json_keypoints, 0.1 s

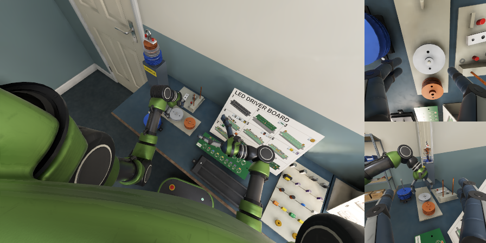R 418 -12 221, 53 85 0, 85 -53 0, 126, tips 0 -75 146, 12 74 147, -12 74 147. L 524 219 76, -1 0 -100, 85 -52 -1, 92, tips 0 55 146, 12 -54 147, -12 -54 147. Camera 93 21 848, 43 15 -89, 33 -94 0
{"right": {"points": [354.6, -113.6, 220.7, 356.3, 26.9, 220.7, 480.1, -50.6, 220.7], "thumb": [0.0, -74.9, 145.6], "index": [11.5, 73.7, 146.7], "middle": [-11.5, 73.7, 146.7]}, "left": {"points": [525.2, 218.4, 196.2, 572.2, 189.6, 75.7, 476.4, 248.2, 76.8], "thumb": [0.0, 55.1, 145.6], "index": [11.5, -54.2, 146.8], "middle": [-11.5, -54.5, 146.6]}}

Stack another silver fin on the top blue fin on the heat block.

{"right": {"points": [354.1, -113.7, 220.8, 355.7, 26.8, 220.8, 479.7, -50.6, 220.8], "thumb": [0.0, -74.8, 145.6], "index": [11.5, 73.6, 146.8], "middle": [-11.5, 73.6, 146.8]}, "left": {"points": [530.9, 214.2, 179.6, 578.8, 185.3, 59.5, 483.1, 243.8, 59.6], "thumb": [0.0, 55.0, 145.7], "index": [11.5, -54.8, 146.7], "middle": [-11.5, -54.3, 146.7]}}
